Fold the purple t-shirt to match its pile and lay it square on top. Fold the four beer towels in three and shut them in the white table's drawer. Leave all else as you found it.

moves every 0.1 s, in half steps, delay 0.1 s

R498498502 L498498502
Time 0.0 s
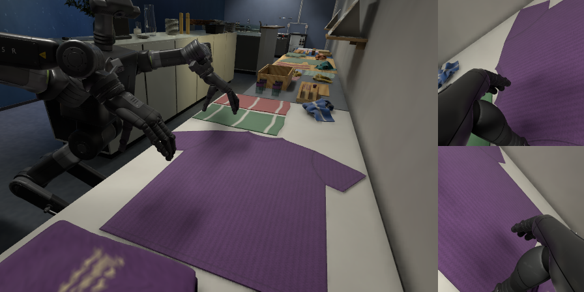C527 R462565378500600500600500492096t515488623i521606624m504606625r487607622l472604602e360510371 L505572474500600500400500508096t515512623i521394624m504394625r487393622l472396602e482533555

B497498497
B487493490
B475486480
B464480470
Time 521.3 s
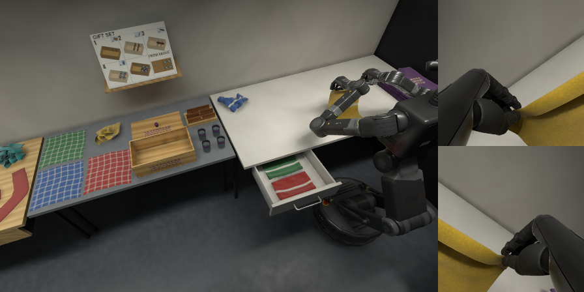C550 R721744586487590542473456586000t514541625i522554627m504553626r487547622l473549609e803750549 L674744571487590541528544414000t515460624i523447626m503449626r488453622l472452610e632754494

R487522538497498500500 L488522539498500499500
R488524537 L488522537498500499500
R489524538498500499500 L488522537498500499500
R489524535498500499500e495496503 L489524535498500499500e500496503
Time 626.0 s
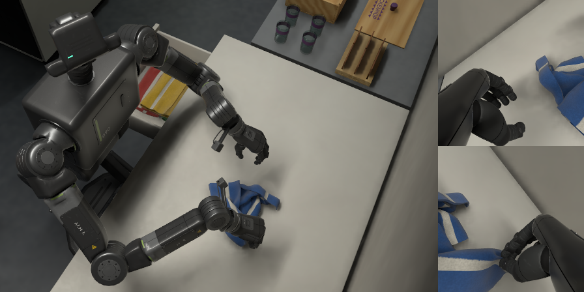C560 R542854378507600500600493498000t517536625i521550625m507550626r488547621l473549609e444826346 L541847439502600499404502527037t515479624i521427626m504427625r487426622l472424609e502841511

R502498504500498500500
hold
hold
hold
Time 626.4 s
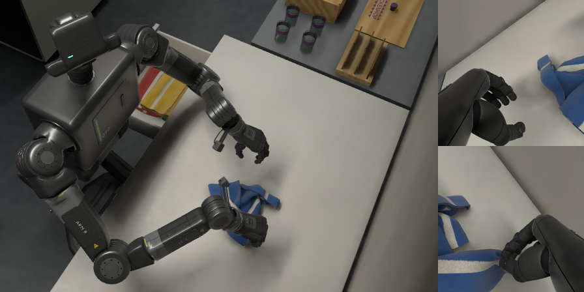C560 R543855379507600501600493499000t517536625i521550625m507550626r488547621l473549609e446826347 L541847439502600499403502526037t515479624i521428626m504427625r487426622l472424609e502841511

hold
R498500500e498490498 L498500500e499490506
Re496482502 Le491482511
Re493476507 Le485476511
Re491476509 Le481472514
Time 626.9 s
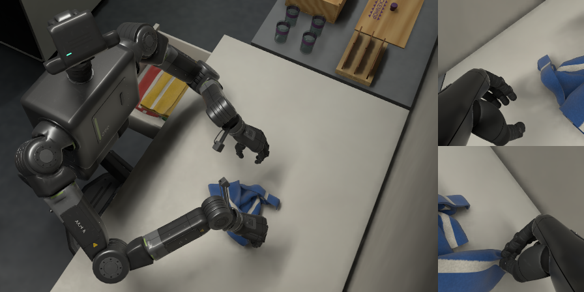C560 R543855379507600500600493499000t517536625i521550625m507550626r488547621l473549609e445824346 L541847439502600499403502526037t515479624i521427626m504427625r487426622l472424609e501839512

R498500500e491474511 Le481470514
Re491472511 Le481468512
R498498500e493472511 L498498500e481468512
Re493476509 Le485472509
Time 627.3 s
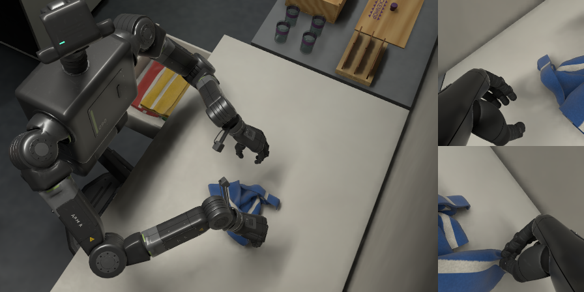C560 R543855379507600500600493499000t517536625i521550625m507550626r488547621l473549609e443818348 L541847439502600499403502526037t515479624i521427626m504427625r487426622l472424609e497833514

R498498500e495482507 L498498500e489478507
R498496500e496488504 L498496500e492486505
hold
hold
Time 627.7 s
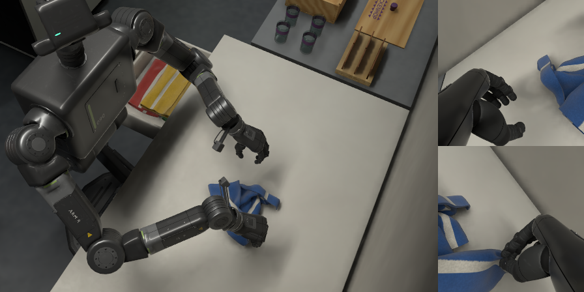C560 R543855379507600500600493499000t517536625i521550625m507550626r488547621l473549609e442814350 L541847439502600499403502526037t515479624i521427626m504427625r487426622l472424609e495828516

L498498500
hold
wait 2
L496496498500498498500
L495496494
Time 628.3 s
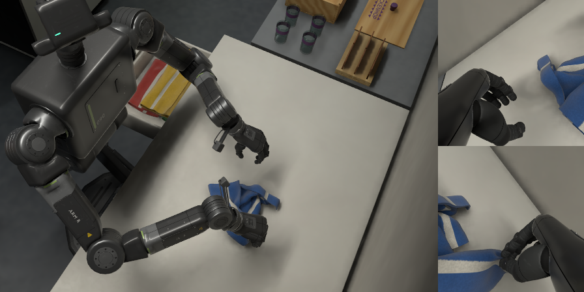C560 R543854379507600501600493499000t517536625i521550625m507550626r488547621l473549609e442814350 L541847439502600499403502525037t515479624i521427626m504427625r487426622l472424609e495828516

L493498491500496498500
L491498487500494496500
L488498483499492494500
L488498481499492492500
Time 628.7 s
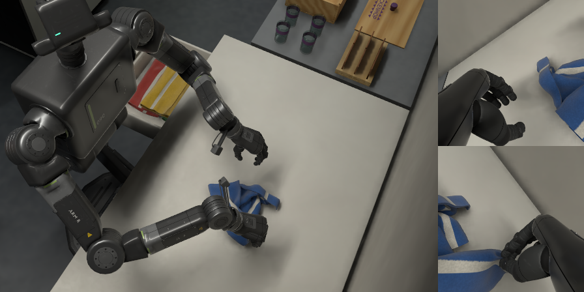C560 R543854379507600500600493499000t517536625i521550625m507550626r488547621l473549609e442814350 L540847437504600499403504522037t515479624i521427626m504427625r487426622l472424609e494829514

L488500481497492492500
L488500483499492492500
L488500483499492492500
L486500481499492492500
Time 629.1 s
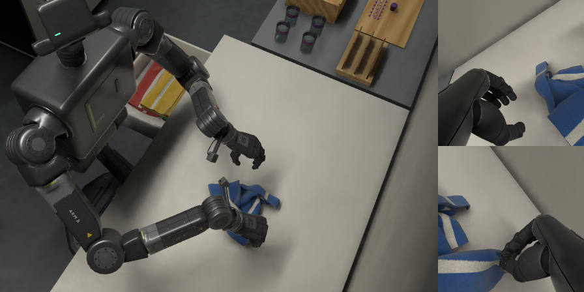C560 R543854379507600500600493499000t517536625i521550625m507550626r488547621l473549609e442814350 L539847433510600499402510516037t515479624i521427626m504427625r487426622l472424609e492831510

L486500481497492492500
L486502481499492492500
L488502483499492492500
L488502483499492492500
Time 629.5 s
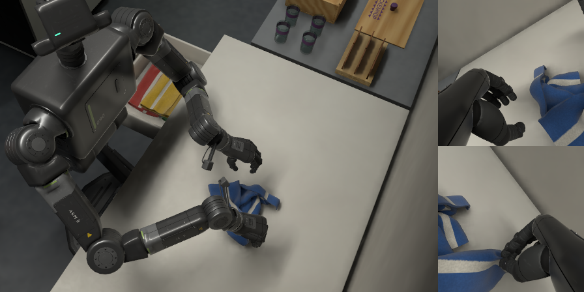C560 R543854379507600500600493499000t517536625i521550625m507550626r488547621l473549609e442814350 L536848429515599499402515510037t515479624i521427626m504427625r487426622l472424609e490833505

L488502483499492492500
L488502483499492492500
L488504483499492492500
L486506483499492492500
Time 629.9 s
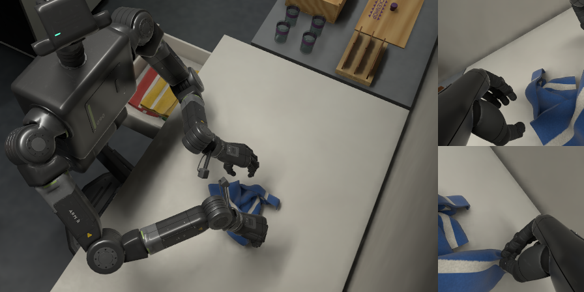C560 R543854379507600501600493499000t517536625i521550625m507550626r488547621l473549609e442814350 L535848425521598499402521504037t515479624i521427626m504427625r487426622l472424609e488835501

L486510483499492490500
L486516481499492490500
L486520483501492490500e491504485
L487524485501494492500
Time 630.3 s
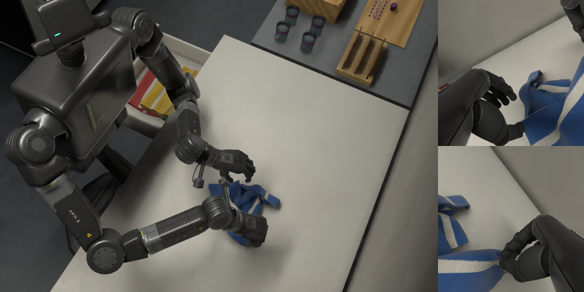C560 R543854379507600501600493499000t517536625i521550625m507550626r488547621l473549609e442814350 L533852421527596500404528499037t515479624i521427626m504427625r487426622l472424609e486836496

L491524491499496494500
L494524497
L496520500
L498518500
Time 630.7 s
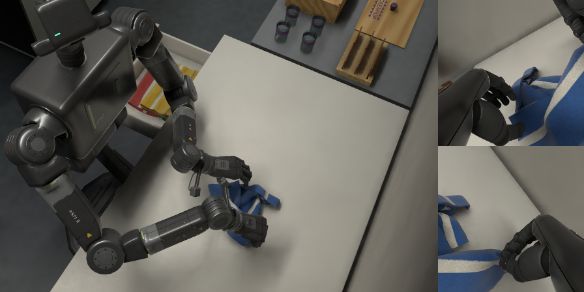C560 R543854379507600501600493499000t517536625i521550625m507550626r488547621l473549609e442814350 L531857420531595502405531496037t515479624i521427626m504427625r487426622l472424609e484837495

L498514502
L498510502
hold
hold
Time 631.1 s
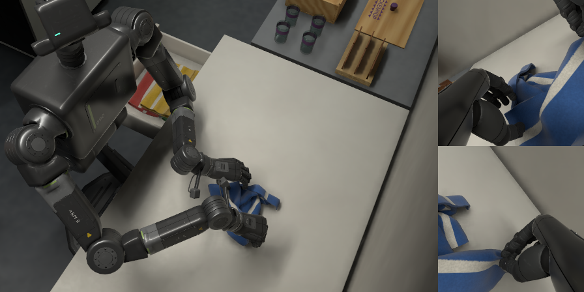C560 R543854379507600501600493499000t517536625i521550625m507550626r488547621l473549609e442814350 L531860420531595501405531496037t515479624i521427626m504427625r487426622l472424609e483838495

hold
hold
hold
L500498502
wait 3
L498500500t500494500i500507500m500505500r500506500l500505500
hold
L500502498i500507500m500505500r500506500l500505500
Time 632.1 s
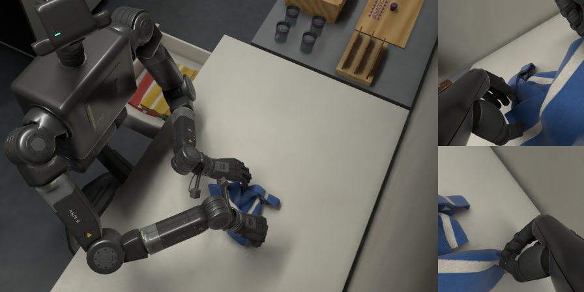C560 R543854379507600501600493499000t517536625i521550625m507550626r488547621l473549609e442814350 L531860420531595501405531496032t515477624i521431626m504430625r487429622l472427609e483838496

L500502498t500495500i500507500m500505500r500506500l500505500
L498502498i500507500m500505500r500506500l500505500
L496502500t500496500i500507500m500505500r500506500l500505500
Lt500496500i500507499m500505500r500506500l500505500
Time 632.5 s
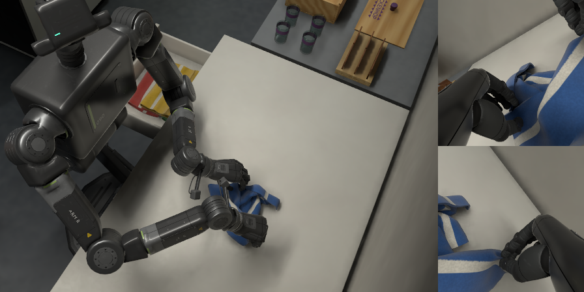C560 R543854379507600501600493499000t517536625i521550625m507550626r488547621l473549609e442814350 L531861419531595501405531496018t515471624i521440626m504436625r487437622l472433609e482838495

L496500502t500496500i500507499m500505500r500506500l500505500
Lt500495500i500507500m500505500r500506500l500505500
Lt499495500m500505500r500506499l500505500
Lt499495500i500506499m500505500r500506499l500505500
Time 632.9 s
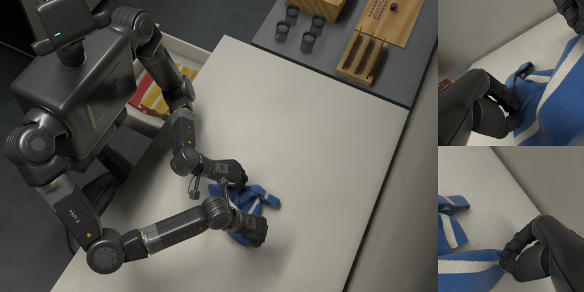C560 R543854379507600501600493499000t517536625i521550625m507550626r488547621l473549609e442814350 L531861419531595501405531496006t516466625i521447626m504442626r487444622l472439609e482838495

Lt500495500i500506498m500506500r500506500l500505500
Lt500495500m500506500r500505500l500505500
L498498500t500494500m500506500r500505500l500506500
Lt500493500m500506500l500506500
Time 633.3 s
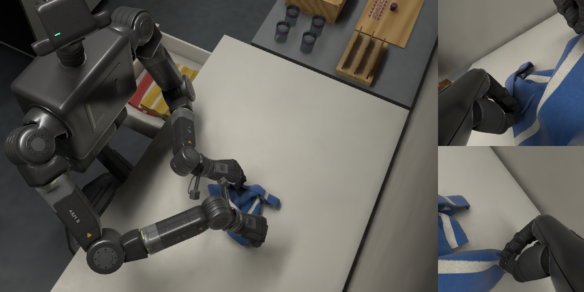C560 R543854379507600501600493499000t517536625i521550625m507550626r488547621l473549609e442814350 L531861419531595501405531496000t515462625i522452625m504449626r487451622l472446609e482838495

Lt500492499
Lt501493499i499500500m500501499
Lt502483493i498508497m501505497
Lt504471486i498516493m501508495
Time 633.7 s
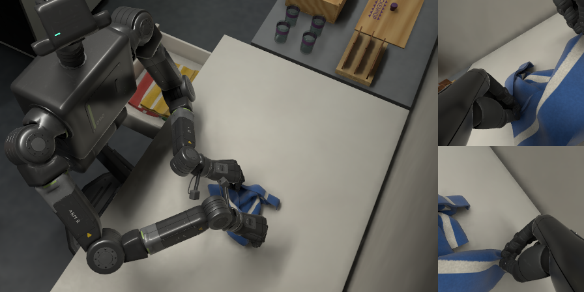C560 R543854379507600501600493499000t517536625i521550625m507550626r488547621l473549609e442814350 L531861419531595501405531496000t514459626i522449626m504452626r487453622l472451609e482838495

Lt505462480i497523489m501511494
Lm501511494
Lt506464482
hold
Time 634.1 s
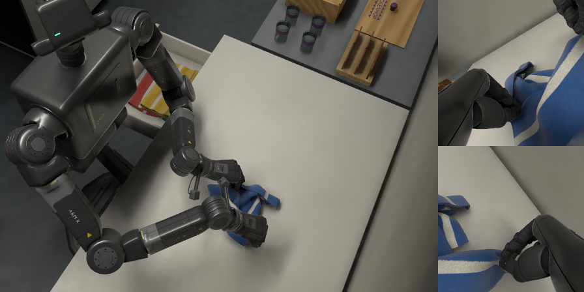C560 R543854379507600501600493499000t517536625i521550625m507550626r488547621l473549609e442814350 L531861419531595501405531496000t513453624i522450626m504452626r487453622l472451609e482838495

hold
hold
L500494502
L500488504500500502500
L500482504500502504500
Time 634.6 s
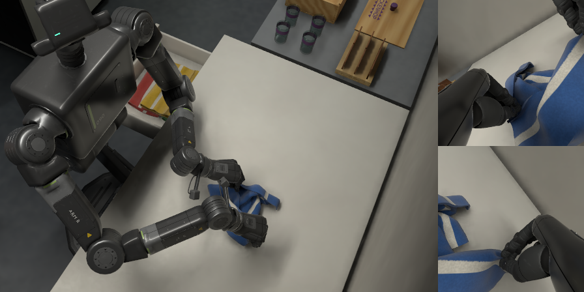C560 R543854379507600501600493499000t517536625i521550625m507550626r488547621l473549609e442814350 L531861419531595501405531496000t513452624i522450625m503453626r487453622l472451609e482838495

L500480504498504504500
L503478506498504504500
L503478506500504504500
L501482506500502504500
